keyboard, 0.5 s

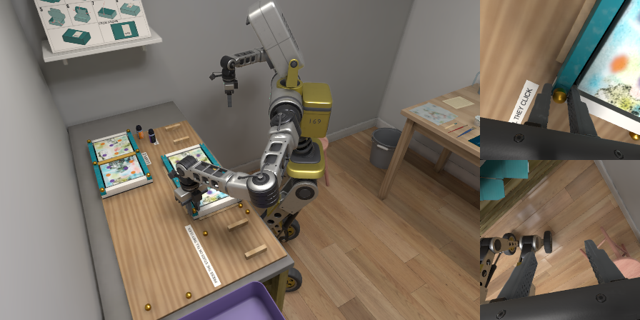R -62 811 1476, 0 100 0, -6 0 100, 66. L -180 883 787, 0 100 -1, 74 1 67, 23. Base. Camera 944, -1 63 77, 100 1 0

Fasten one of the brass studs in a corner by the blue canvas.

L> d1 r19 s1
